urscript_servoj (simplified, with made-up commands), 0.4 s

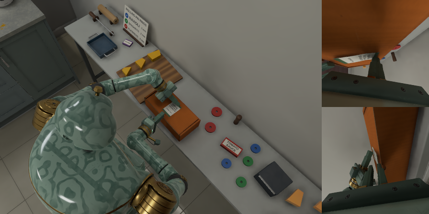R joints 28 7 -82 94 94 102 -34, 430 25 103, 98 -4 -21, -21 0 -98, 12. L joints 50 17 -52 67 106 -71 -69, 537 1 101, 6 -77 -63, 91 -21 35, 0. Torso joints 396. Base. Camera -5 -308 1227, 37 29 -88, 60 -80 -1
right: servoj([0.4843, 0.1173, -1.4378, 1.6449, 1.6457, 1.7888, -0.5951])
right: rq_move(227)
left: servoj([0.8686, 0.2972, -0.9000, 1.1754, 1.8489, -1.2344, -1.2103])
left: rq_move(255)
set_torso([0.396])
set_base([0.000, 0.000, 0.0000])

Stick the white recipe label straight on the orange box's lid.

right: servoj([0.5427, 0.3060, -1.5424, 1.8336, 1.8435, 1.5265, -0.4975])
left: servoj([0.8686, 0.2942, -0.9026, 1.1690, 1.8437, -1.2335, -1.2117])
set_base([0.000, 0.000, 0.0001])
